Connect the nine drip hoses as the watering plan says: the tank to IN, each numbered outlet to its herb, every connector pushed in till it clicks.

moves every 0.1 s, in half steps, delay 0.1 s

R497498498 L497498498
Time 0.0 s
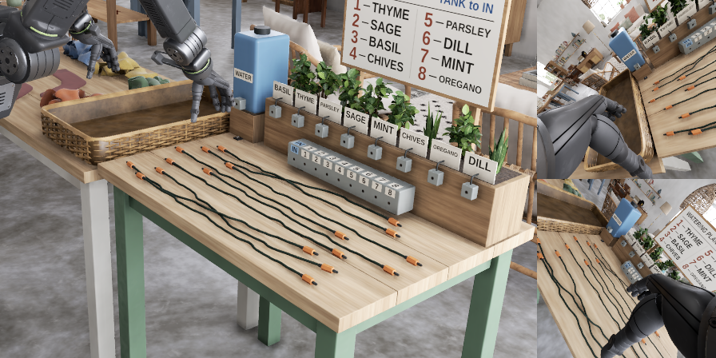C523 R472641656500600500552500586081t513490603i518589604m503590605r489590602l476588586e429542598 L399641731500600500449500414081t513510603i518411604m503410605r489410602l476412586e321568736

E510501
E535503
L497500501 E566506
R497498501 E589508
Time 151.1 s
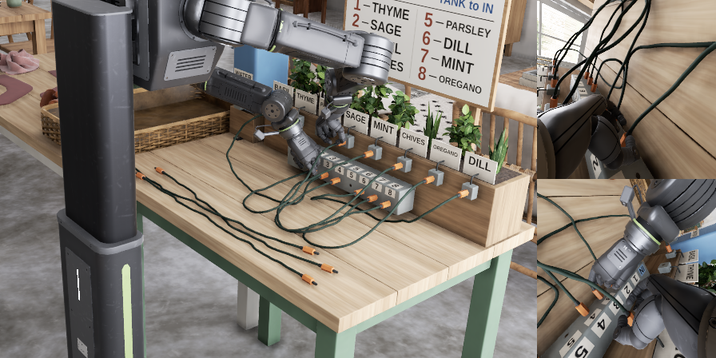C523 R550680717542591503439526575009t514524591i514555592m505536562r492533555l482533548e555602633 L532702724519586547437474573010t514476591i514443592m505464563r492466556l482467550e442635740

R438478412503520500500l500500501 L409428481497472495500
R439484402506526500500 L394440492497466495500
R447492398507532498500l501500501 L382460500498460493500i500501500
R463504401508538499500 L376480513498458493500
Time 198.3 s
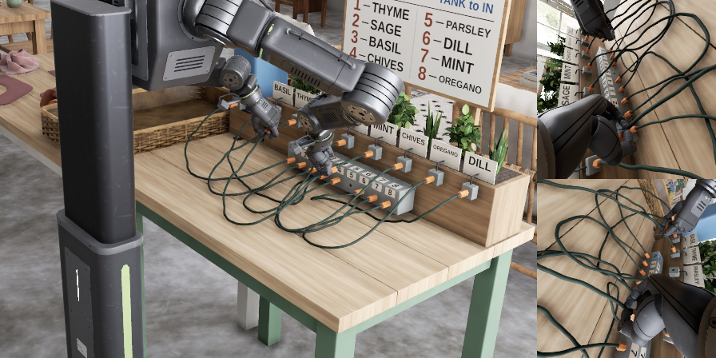C523 R542687680546589496465522591000t513533590i516546591m506538553r492536547l482535543e553609598 L507682733502589546412480543000t515468590i516454591m506462553r491464547l482465543e415638743

R505524569493460502500 L563486478498540506500
R530544564493466502500 L565490484499538507500
R548560548496476502500 L570498504500534506500
R555568528499486502500 L572504524499528504500
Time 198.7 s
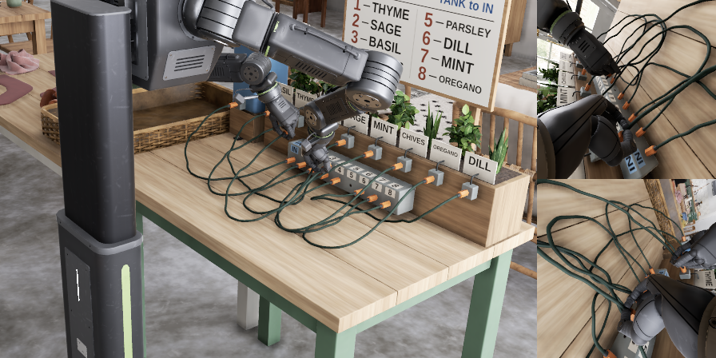C523 R543691693545589503443526578000t513533590i516546591m506538553r492536547l482535543e556607614 L519680729509589544427476564000t515468590i516454591m506462553r491464547l482465543e428635745

R545564509 L561508530499520502500
R529552496 L544508529499512502500
R514530493 L521504518500506500500
Rt504518489i504483488r500501500 L506500508
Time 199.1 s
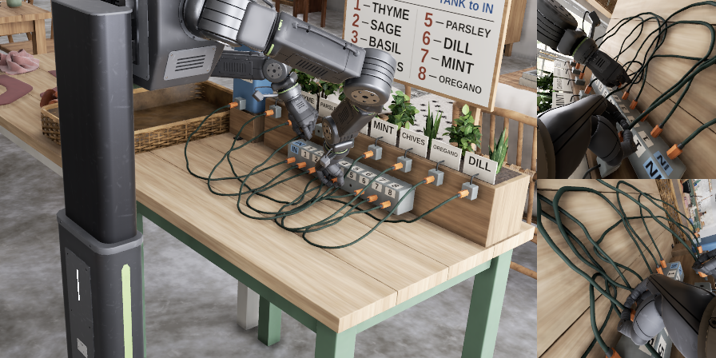C523 R552703697544590506438526574000t513533590i516546591m506538553r492536547l482535543e554608622 L531682733513590542437475573000t515468590i516454591m506462553r491464547l482465543e439632745

Lt503480486i504519486
R497502497t504519487i504482486 Lt502484490i503515490m500500499r500499499
Rt505521485i505480484 Lt501489494i502511494l500499499
Li502510494
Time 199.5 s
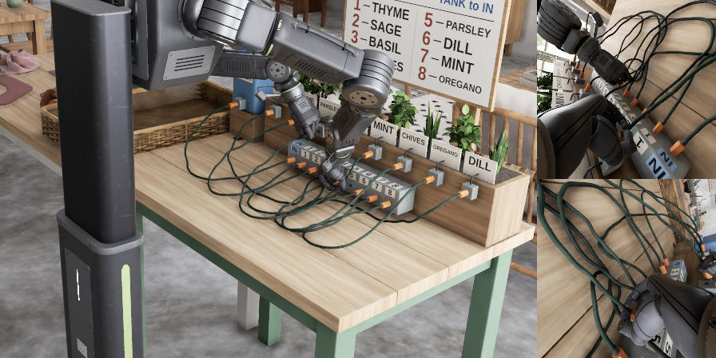C523 R552704696544590506438526574000t513533590i516546591m506538553r492537547l482535543e554609623 L532682734513590542438475574000t515468590i516454592m506462552r491464547l482465543e440631745

L500500500
R500504497497508503500 L500502503497498503500l500500501
R502508494494514508500 L500506506495496506500
R502508494494516508500 L500506506494496508500
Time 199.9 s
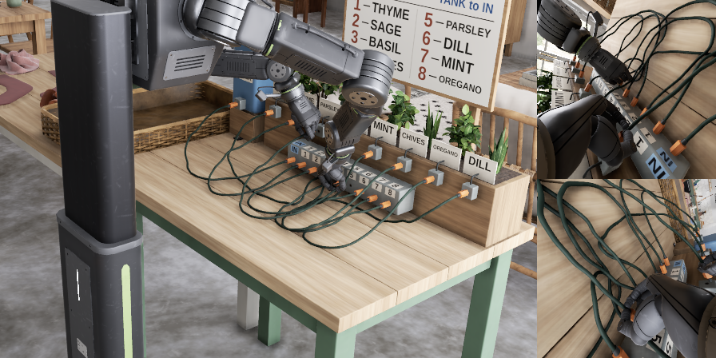C523 R552705696544590505439526575000t513533590i516546591m506538553r492537547l482535543e554609623 L532682735513590542438475574000t515468590i515454592m506462552r492463546l481464542e440631745

R502508494493512505500 L500506506495496506500
R503504497 L502502504
R504502501 L502500504
R506502502 L505498504
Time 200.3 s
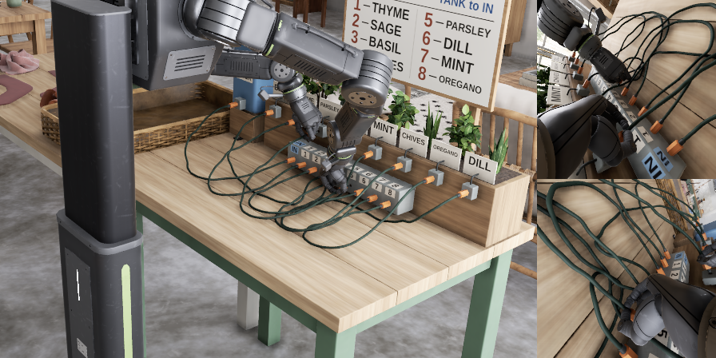C523 R553706695540592499444526578000t513533590i516546591m506538553r492537547l482535543e554610624 L532684736508592539437475573000t515468590i516454592m506462552r492463546l481464543e442631744

R506500505 L506498505
R506498508 L509496505
R505498509 L509494505
R502498507 L507494504
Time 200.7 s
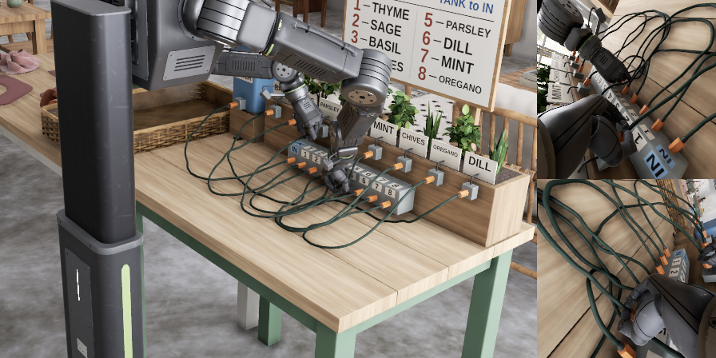C523 R555706696540592498444526578000t513533590i516546591m506538553r492537547l482535543e554609625 L533684737508592539437474573000t515468590i516454592m506462552r492463546l481464543e444630744

Lt502487492i503513492m500500501
Lt502484491i503515490
Lt503482489i504516488
Lt503480487i504518486
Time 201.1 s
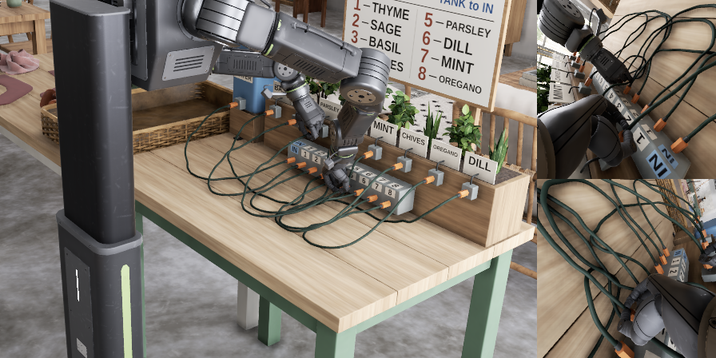C523 R555706697540592498444526578000t514533590i516546591m506538553r492537547l482535543e553609626 L534683737508592539437474573000t515468590i516454592m506462552r492463546l481464543e445630744

Lt504478484i505520483
R500496503505494494500 L502498504i505520484
R500496506510488488500 L505496504
R501496508513484485500 L508494506500502500500
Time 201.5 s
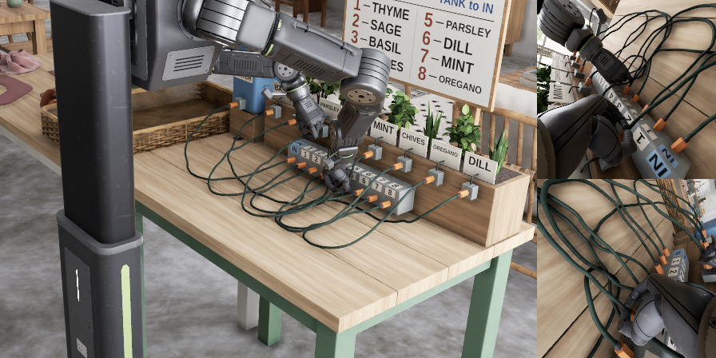C523 R555706697541591499443526578000t514533590i516546591m506538553r492537547l482535543e553609626 L534683737508592539437475573000t515468590i516454591m506462553r492463546l481464543e445630744

R504496511514484483500 L509494508
R508496512510488488500 L509498511
R510498513 L511500515
R513498516 L514500517
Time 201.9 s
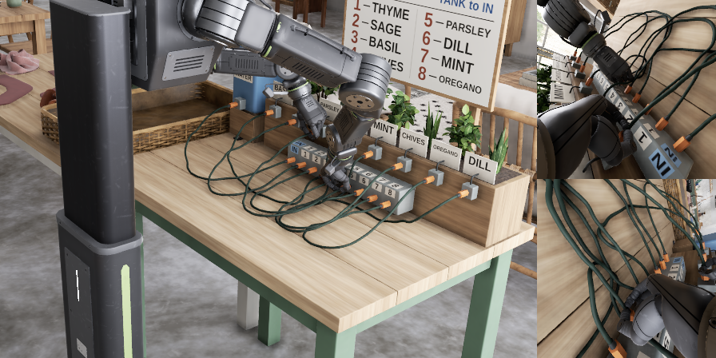C523 R555705698549587510438526575000t514533590i516546591m506538553r492537547l482535543e553611623 L535683737508592539438474574000t515468590i516454591m506462553r492463546l481464543e446629744

R517500517 L516500519
R519500518 L519500518
R519500518 L519502518
hold
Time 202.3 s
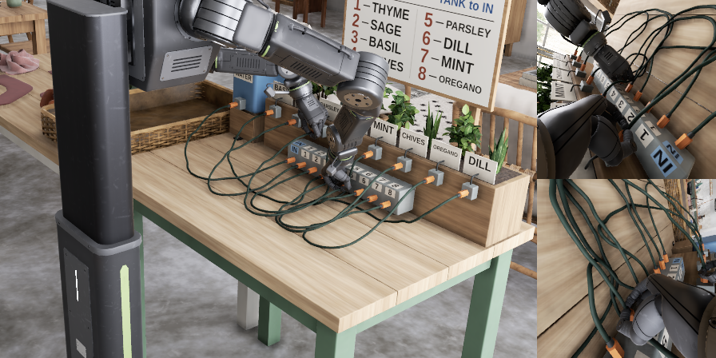C523 R556705699549586512438526574000t515532589i516546590m506538553r492537547l482535543e553611625 L536682738508592539438474574000t515468590i516454591m506462553r492463546l481464543e448629743

hold
hold
R508500509t503519488i504483488m500500501r500499501 L509500511t502481488i504518487m500500501r500501501l500501500
R505500507t501509495i501492495m500499504r500498502l501498502 L505500507t501490495i502509494m500501504l501501502
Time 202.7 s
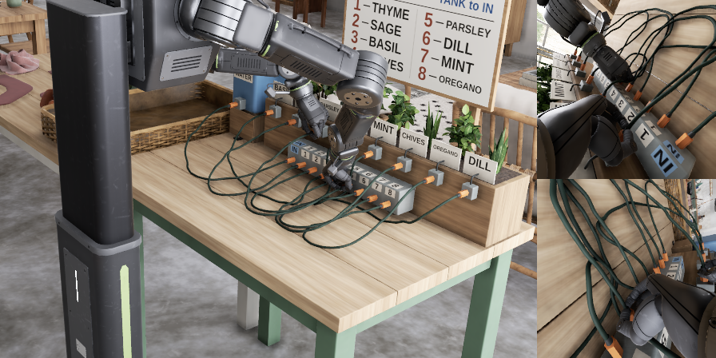C523 R557705700549586512438526574000t515532589i516546590m506538553r492537547l482535543e553611626 L536683739508592539438474574000t515468589i516454591m506462553r492463546l481464543e448629743

R502500504t500497500i499504500m500499507r500499504l500499504 L502500504t499503500i499497499m500500505r500503505l501501504
R500500503t500492501i499508501m500499507r500499505l500499504 L500500503t499507501i499492500m500502505r500502508l501501504
R499498502t500492502i499509501m500500504l500499503 L497500500t499508502i499491501m500500503
R493494499t500492502i499509501l500500502 L493496496t499507501i499492501l500500502
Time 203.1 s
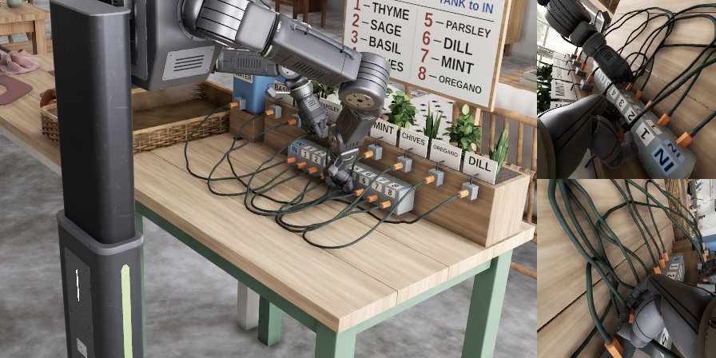C523 R557705700549586512438526574002t515528589i515550591m506536560r492535552l482534547e553611624 L537683739509592539438474574003t515472590i515449591m506464558r492466553l482466547e447629743

R484484494m499500502r500500502 L485486490t499505501i500498501m499500504l500500501
R478476489t499496501i498507501l500500501 L476478485t500501500i500501500r500500501l500500501
R472462477500504500500r500500502l500500501 L457476477500496500500t500499500l500500501
R471450463500506500500i499503501r500499502l501499502 L438476468500494500500t500498500
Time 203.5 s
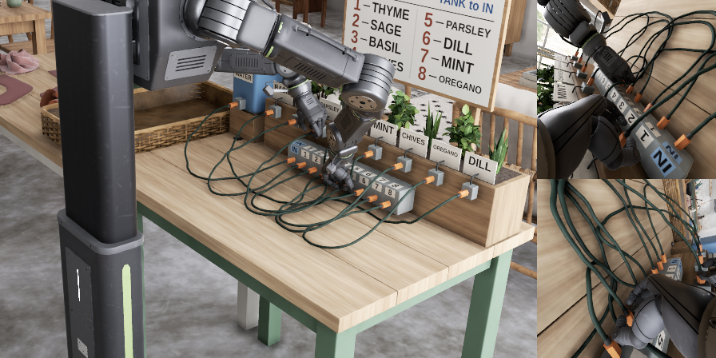C523 R555703698549586512438526574012t515522591i514557591m505536562r492534554l482534548e554611621 L534680737508592539438474574010t514477591i515445592m505464562r492466555l482466548e445629744

R466438448502510501500t499500500i500499500 L416476460501492498500
R463430435502514501500t499502500i500497500e509474418 L400474457500488497500l500501501
R465428426503520503500t500503500i500496500 L387476470500482497500
R472430419503526503500 L381478489500478497500
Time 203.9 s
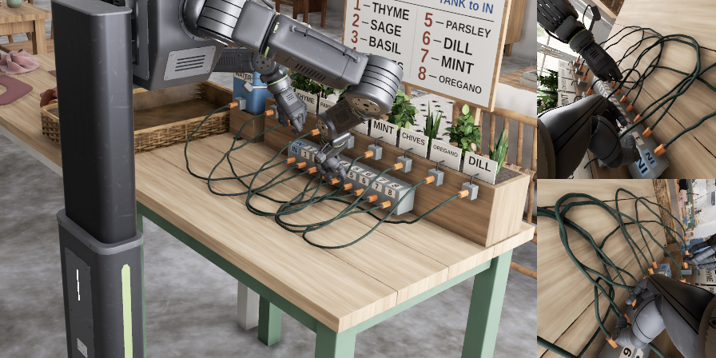C523 R550692689549586509443524578012t514522591i514557592m505536562r492533556l482533550e555608608 L519676730508591540433475570009t514476591i515445592m505464562r492466556l482467549e432631748

R481442416503532505500i500498500 L382484513500472494500
R490452419505536504500 L384488533501466493500
R496462421506538505500 L386492545501464493500
R500464422506540505500 L387494551501462493500
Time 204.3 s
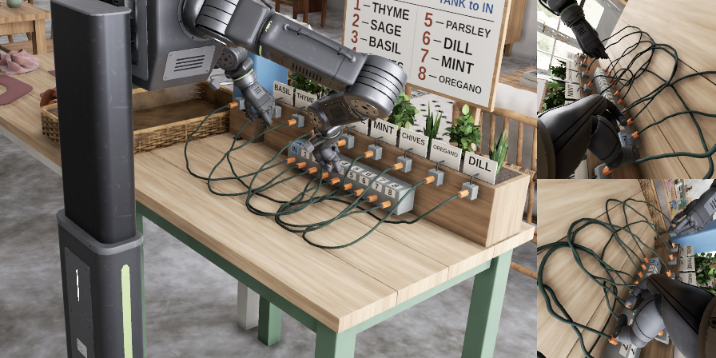C523 R547682674548588502459521589009t514524591i514555592m505536562r492533556l482533550e553604591 L498673733504591541420478556009t514476591i515445592m505464562r492466556l482467550e411630751

R502466420505540507500 L388494552501462493500
R500466422503538505500 L388494552502462491500e387426507
R501468425505536504500 L393494549504464493500e400416507
R500470432505534504500 L402494545502468494500
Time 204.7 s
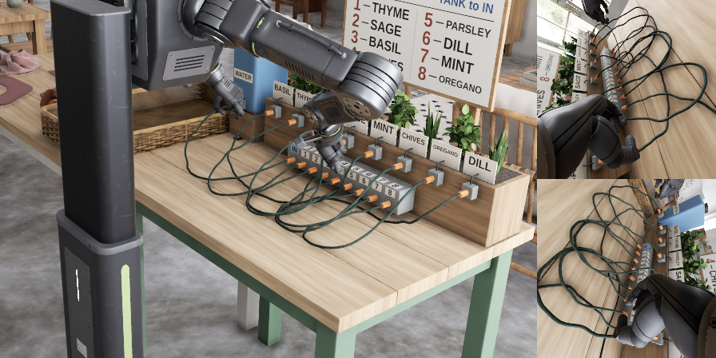C523 R547676659544589493481517597009t514524591i514555592m505536562r492533556l482533550e548599577 L478672743499591542408483535009t514476591i515445592m505464562r492466556l482467550e388620752

R499476445503528503500 L419496537501474496500
R501482459502520501500 L440496528501480496500
R501490477502512501500 L466498516
L484500507500494500500
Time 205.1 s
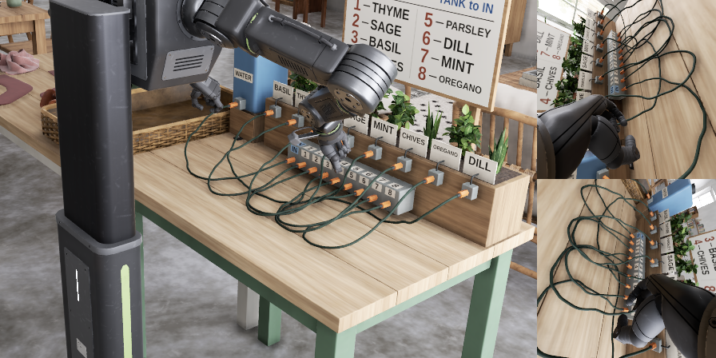C523 R547671650542590489497514599009t514524591i514555592m505536562r492533556l482533550e544594568 L464671749496590542403486520009t514476591i515445592m505464562r492466556l482467550e375606753

R500498497
hold
hold
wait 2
R497498497 L497498497
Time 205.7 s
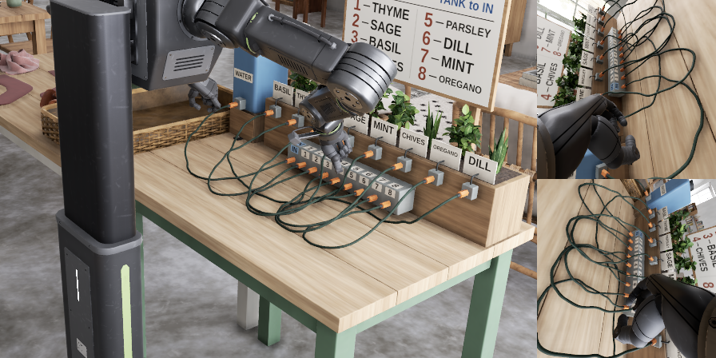C523 R547671649541590488498514599009t514524591i514555592m505536562r492533556l482533550e543593566 L463671750495591542403486519009t514476591i515445592m505464562r492466556l482467550e374603753

R497498497
hold
hold
hold
hold
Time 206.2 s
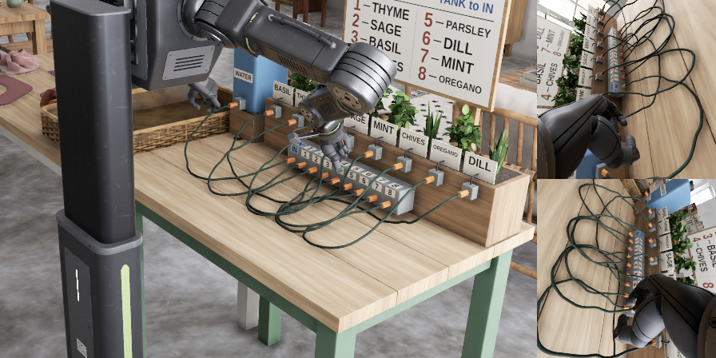C523 R547671649541590488498514599009t514524591i514555592m505536562r492533556l482533550e543593566 L463671750495591542403486519009t514476591i515445592m505464562r492466556l482467550e374603753

hold
hold
hold
hold
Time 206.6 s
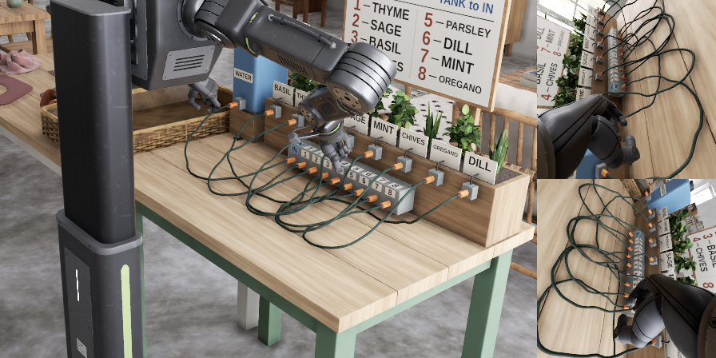C523 R547671649541590488498514599009t514524591i514555592m505536562r492533556l482533550e543593566 L463671750495591542403486519009t514476591i515445592m505464562r492466556l482467550e374603753

done
